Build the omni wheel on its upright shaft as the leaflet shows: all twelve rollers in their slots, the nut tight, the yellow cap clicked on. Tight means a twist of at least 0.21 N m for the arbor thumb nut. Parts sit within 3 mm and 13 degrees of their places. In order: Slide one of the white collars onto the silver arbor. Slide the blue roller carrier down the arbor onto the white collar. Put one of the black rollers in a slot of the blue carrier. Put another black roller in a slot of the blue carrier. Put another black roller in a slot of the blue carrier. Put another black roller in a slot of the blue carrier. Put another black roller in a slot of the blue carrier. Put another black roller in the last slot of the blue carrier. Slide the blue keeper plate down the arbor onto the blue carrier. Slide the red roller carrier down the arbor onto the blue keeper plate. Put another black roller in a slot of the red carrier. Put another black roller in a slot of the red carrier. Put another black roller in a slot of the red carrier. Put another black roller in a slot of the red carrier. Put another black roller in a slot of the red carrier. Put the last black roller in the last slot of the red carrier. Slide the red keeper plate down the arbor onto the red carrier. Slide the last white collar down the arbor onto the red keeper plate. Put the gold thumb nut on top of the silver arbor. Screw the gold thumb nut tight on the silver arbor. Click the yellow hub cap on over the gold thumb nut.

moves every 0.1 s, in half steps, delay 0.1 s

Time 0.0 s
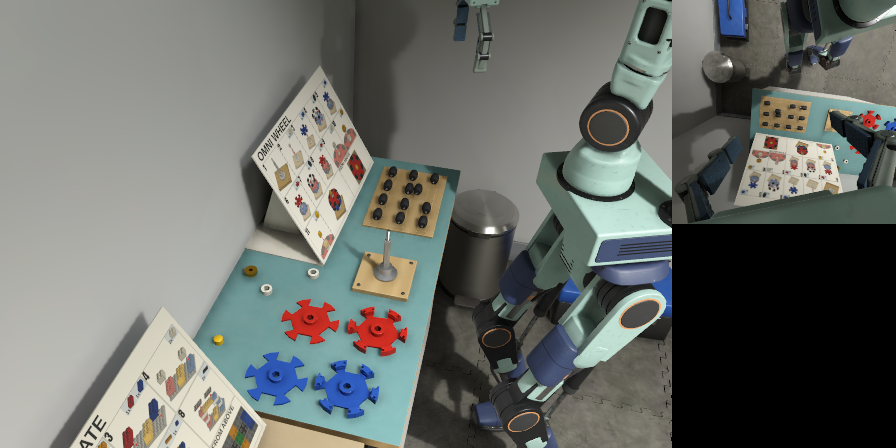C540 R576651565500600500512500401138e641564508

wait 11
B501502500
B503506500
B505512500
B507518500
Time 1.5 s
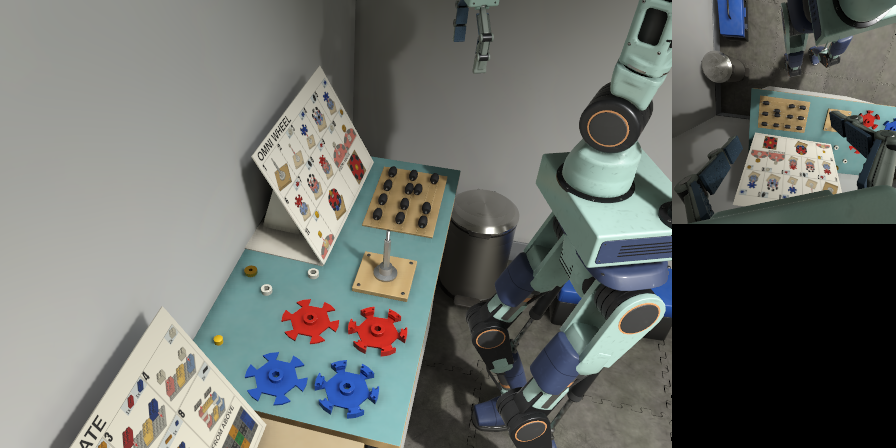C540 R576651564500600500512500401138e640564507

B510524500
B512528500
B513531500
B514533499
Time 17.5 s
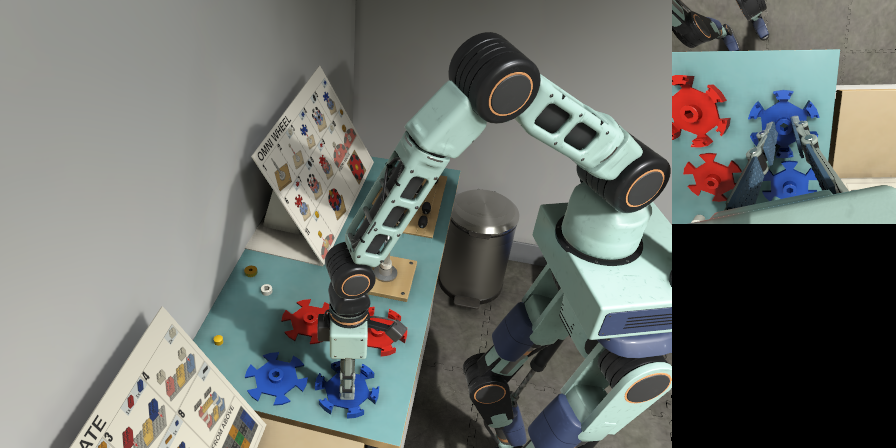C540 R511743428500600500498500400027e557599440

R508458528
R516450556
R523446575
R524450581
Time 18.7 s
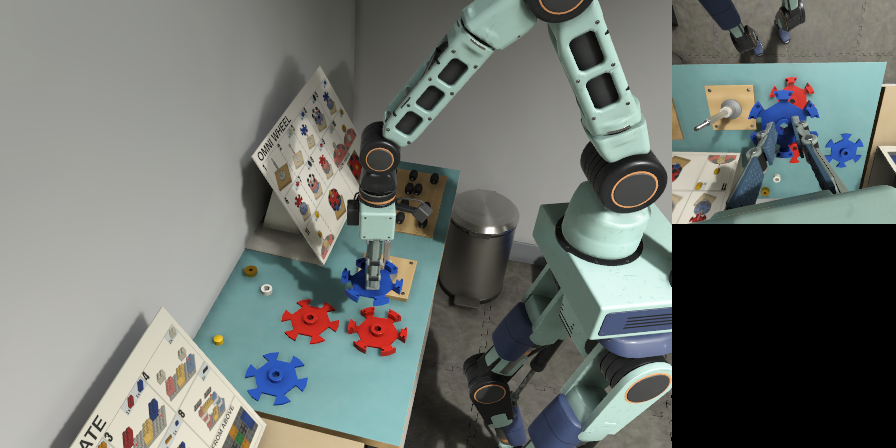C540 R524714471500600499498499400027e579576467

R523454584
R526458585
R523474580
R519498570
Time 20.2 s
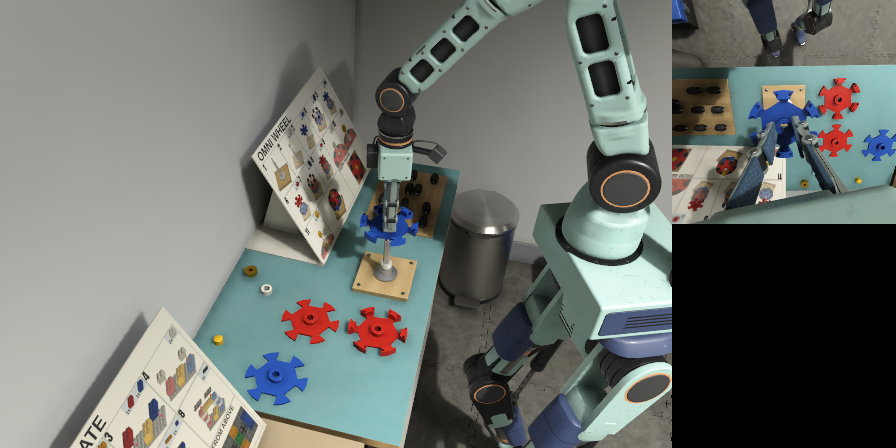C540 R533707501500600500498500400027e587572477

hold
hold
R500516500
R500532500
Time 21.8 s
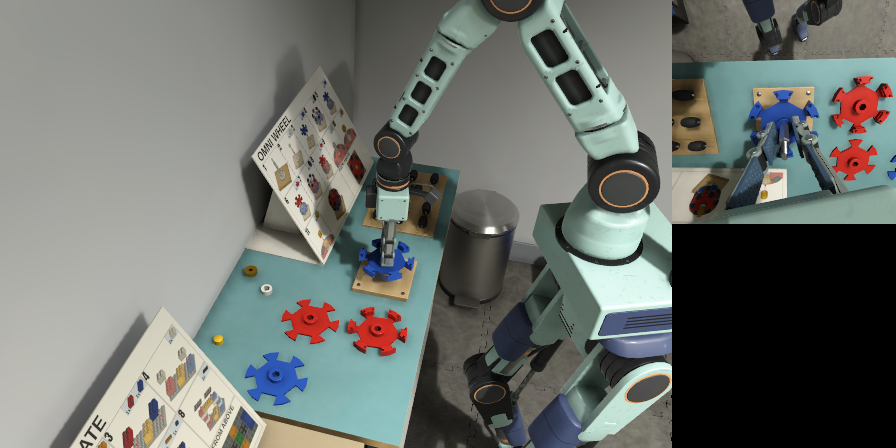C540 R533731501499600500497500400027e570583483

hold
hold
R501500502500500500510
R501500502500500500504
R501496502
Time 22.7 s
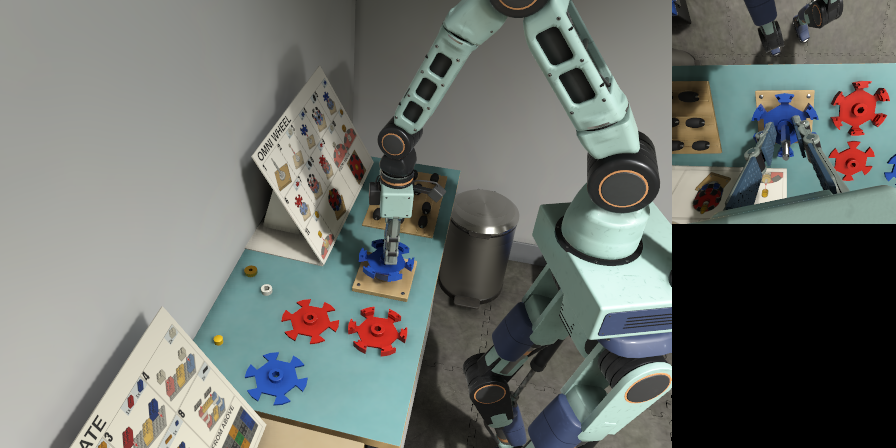C540 R536728501499600500499500400031e574581483

R547498511499464498500
R536502532499462498500
R521504546500462500500
R508504551500464500500
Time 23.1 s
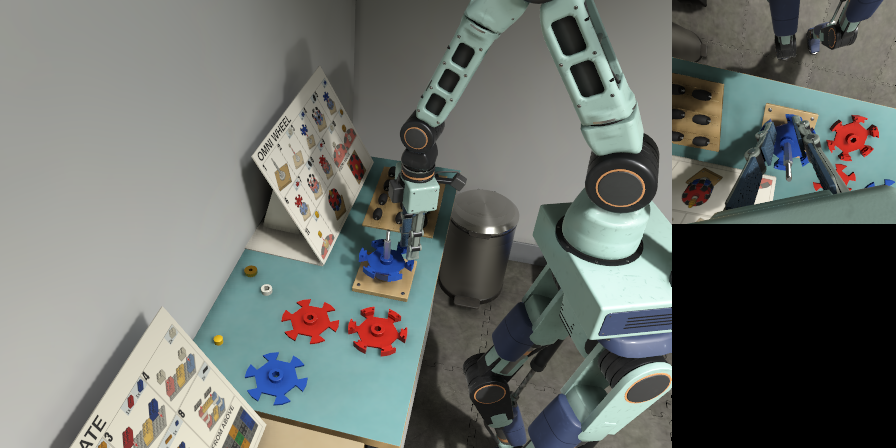C540 R546727503500600500525500403031e580578486

R501502556500462500500
R499502557502462499500
R498504555502464499500
R496504554500462500500
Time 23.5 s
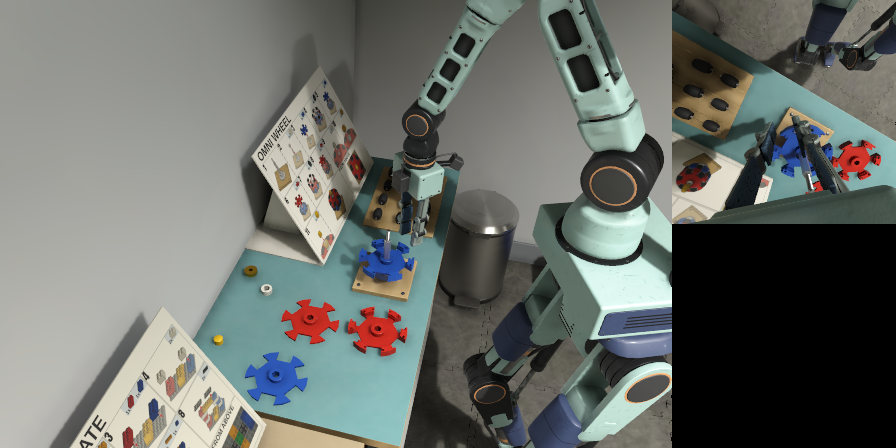C540 R547727515500600500551500414031e582579495

R494502555500462500500
R496502554500464500500
R496504554500462500500
R497506553500462500500
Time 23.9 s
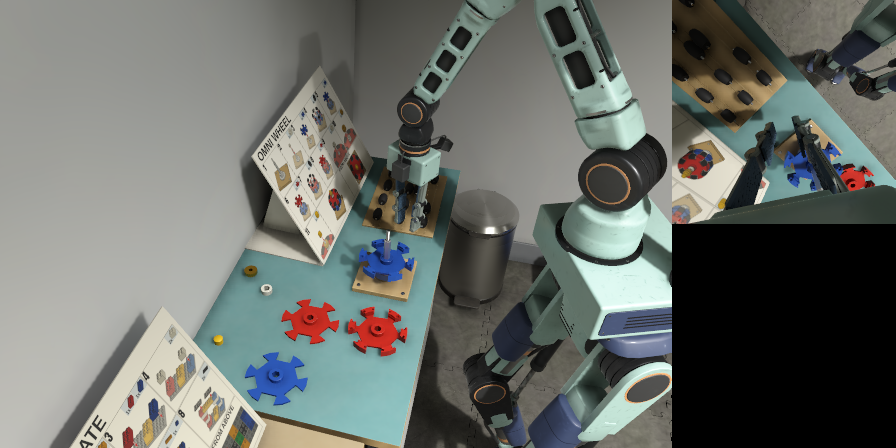C540 R546728527500600500573500432031e584582504

R496506554501464502500
R496508554501464502500
R496516554501462502500e501524537
R496524551500466500500
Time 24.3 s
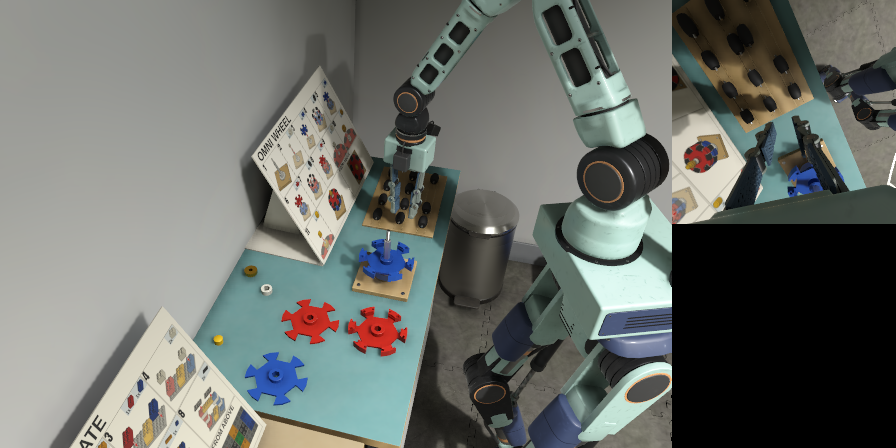C540 R546729539500600500590500456031e586587513

R497528537502478499500
R498526520503490501500
R499516505
hold
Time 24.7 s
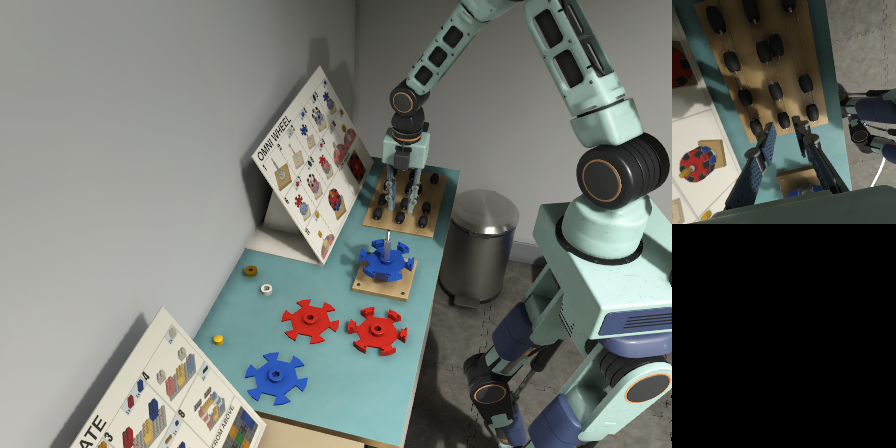C540 R545735548500600500596500473031e585592520

R500500500500500500500
hold
hold
R502514499
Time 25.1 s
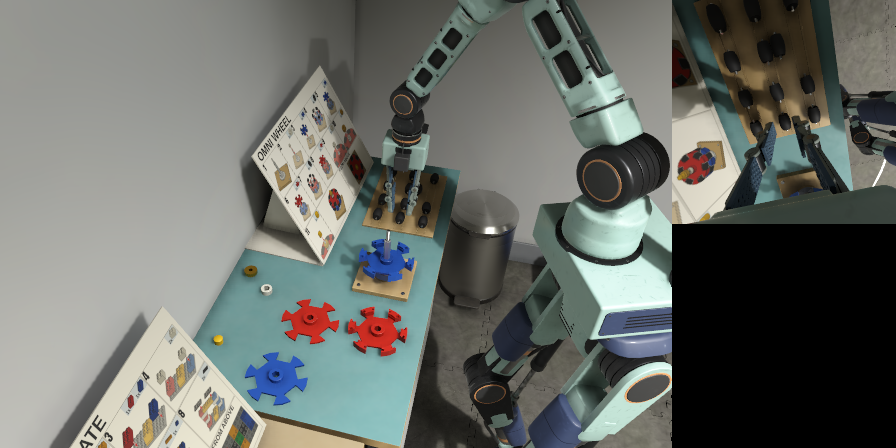C540 R545736548500600500596500473031e585593520

R503528498
R502530499
R500520500
R500510500
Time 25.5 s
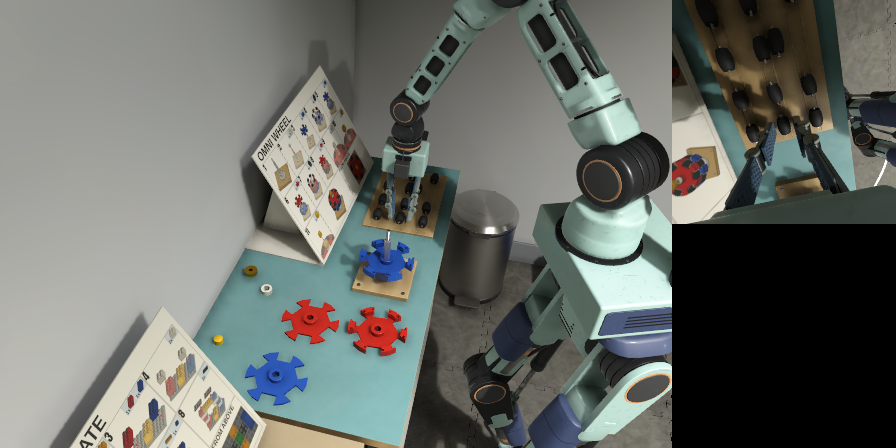C540 R545741548500600500596500473031e583596522

R500504500
hold
hold
R500500500500500500469
hold
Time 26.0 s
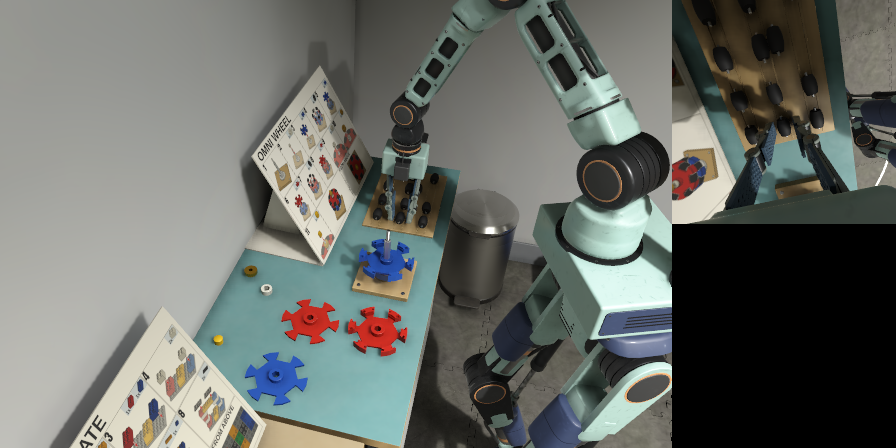C540 R545741548500600500596500473031e582596522

hold
hold
hold
hold
R499488498
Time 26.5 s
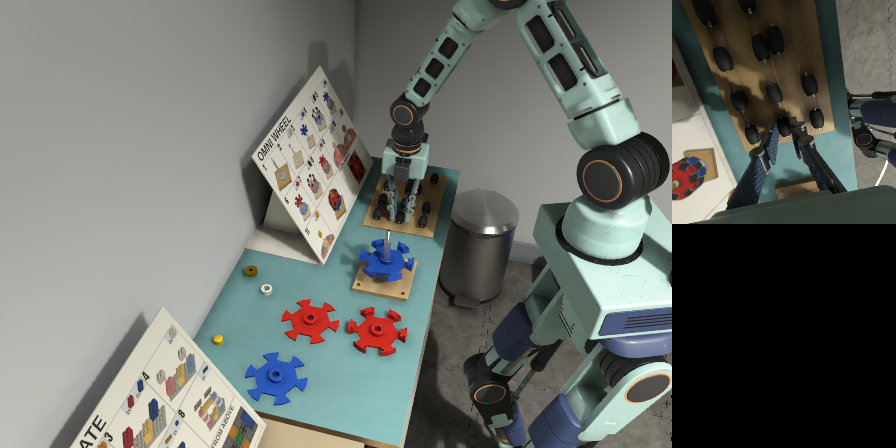C540 R545742548500600500596500473021e582596522

R500466493500502500500
R503452470500508500500
R506448438500518500500
R508454410500526500500
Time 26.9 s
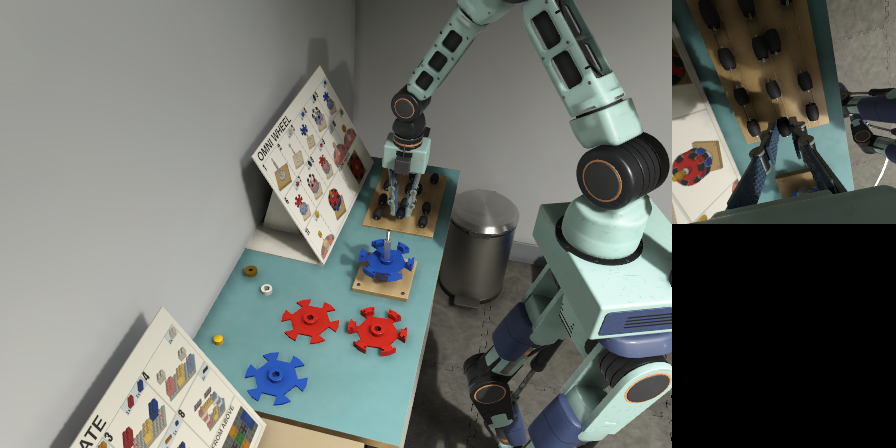C540 R545735545500600500596500470021e585591518

R507466397499528498500
R508474394499528498500
R508476394497528499500
R505476394497528499500
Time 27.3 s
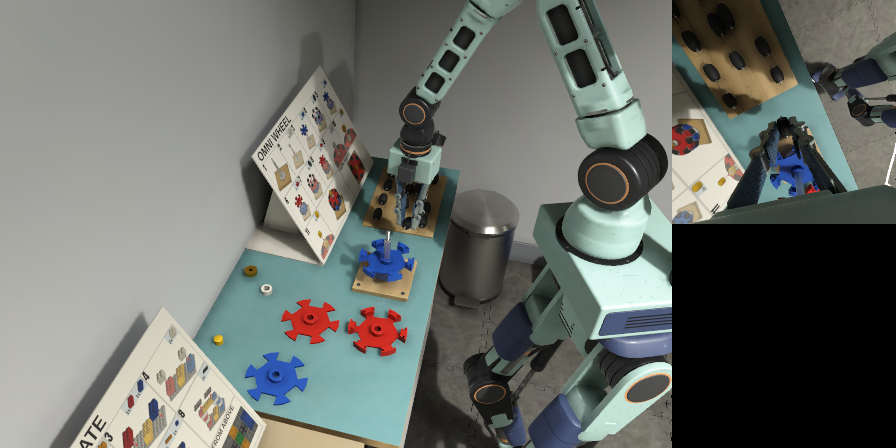C540 R547727523500600501587501451021e585581502

R501478394497528499500
R487486402499526498500
R473498418499522498500
R472512442497516499500
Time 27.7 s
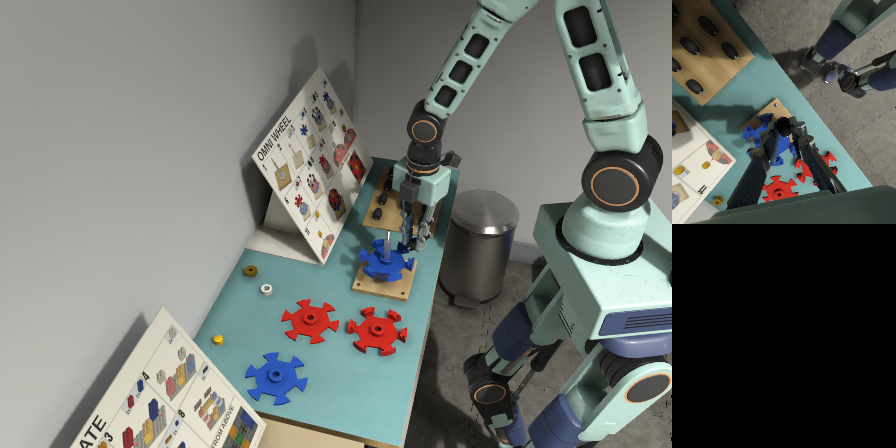C540 R547722501500600501575501434021e585575487

R483526475498508501500
R494524494
R499512498
hold
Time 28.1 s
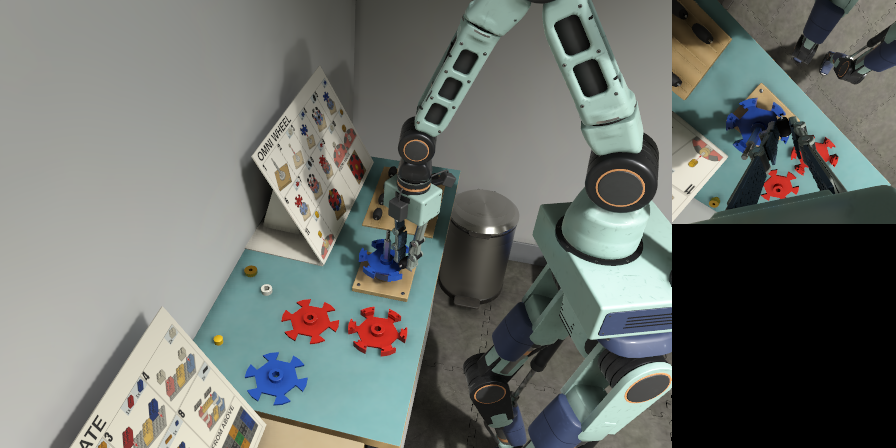C540 R542727493500600500570500429021e579578484

hold
hold
R500506500
R500514500
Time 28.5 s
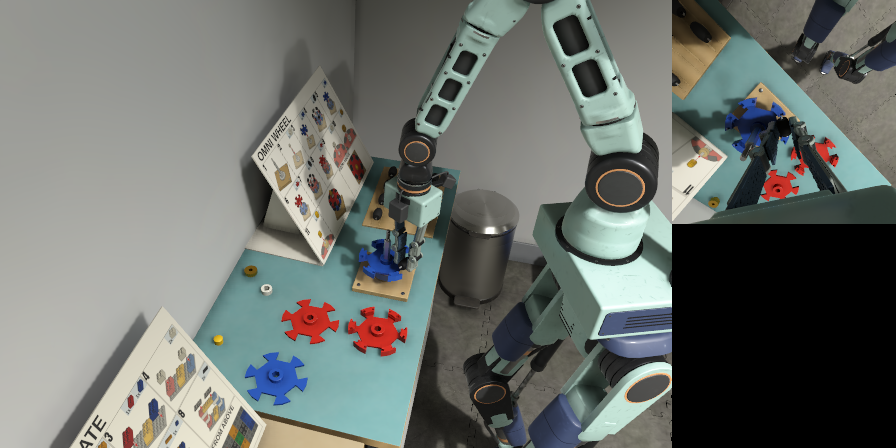C540 R542727493500600500570500429021e579578484

R498516501
R498514501
R500512500
R500510500
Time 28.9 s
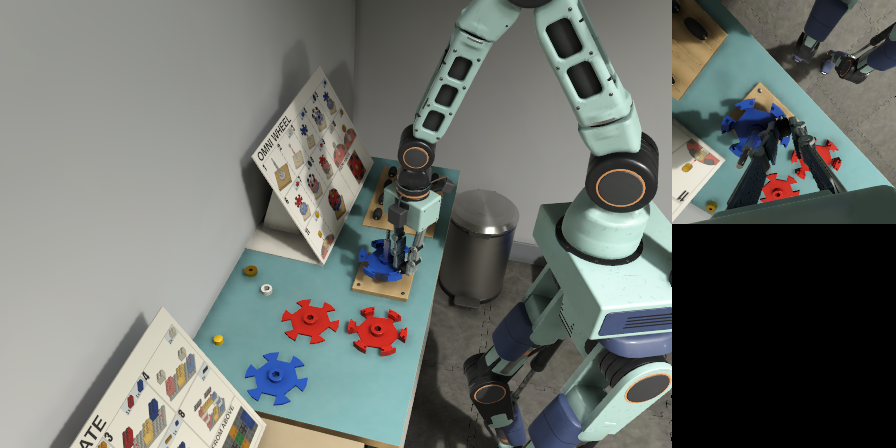C540 R542730493500600500570500429021e576580485

hold
hold
hold
R500500500500500500510
hold
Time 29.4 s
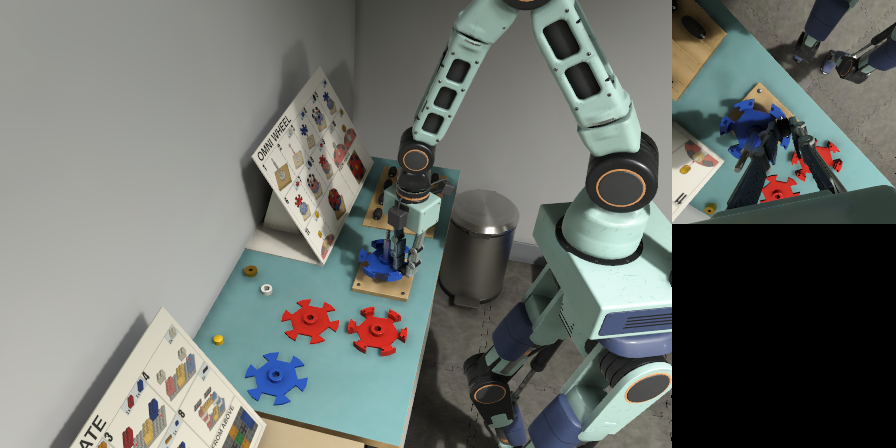C540 R542731493500600500570500429021e575580485

hold
hold
R500496500
R502478499
